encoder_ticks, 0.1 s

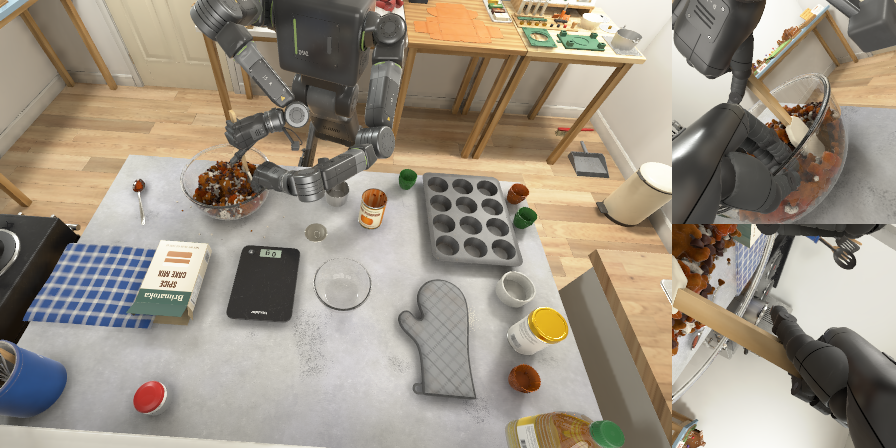R joints 112 -8 -131 93 71 -114 64, 456 -125 214, -6 -97 -23, 100 -6 -3, 0, tips 66 96 77, 23 42 57, 5 44 53, -13 42 46, -29 39 45. L joints 52 12 -31 62 93 -91 -74, 498 18 103, -11 -41 -91, 23 88 -42, 0, tips 16 -40 123, 20 -55 126, 4 -50 126, -12 -47 122, -26 -51 109. Torso joints 382. Base. Camera 1067 417 865, -55 -17 -82, -35 94 4
3324,1957,559,3108,2855,748,2773,0,66,96,77,23,42,57,5,44,53,-13,42,46,-29,39,45,2639,2182,1695,2751,3109,1007,1202,0,16,-40,123,20,-55,126,4,-50,126,-12,-47,122,-26,-51,109,382,0,0,2048

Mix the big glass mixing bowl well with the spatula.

3316,2003,536,3112,2735,772,2721,0,64,95,79,23,45,56,6,47,53,-12,43,47,-28,40,43,2638,2183,1695,2755,3110,1005,1203,0,13,-75,104,19,-33,115,5,-39,119,-12,-44,121,-27,-50,108,383,0,0,2048
